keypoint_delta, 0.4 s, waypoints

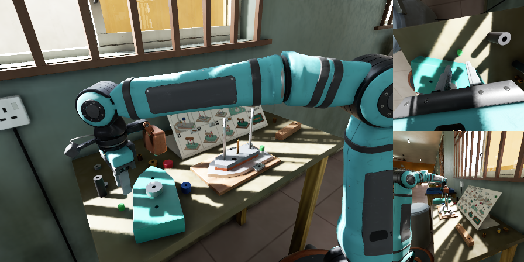R -208 369 445, 0 100 0, -63 0 78, 33. Camera 448, -2 44 90, 100 5 0

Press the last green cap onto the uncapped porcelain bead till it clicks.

R482518497499499499499499499
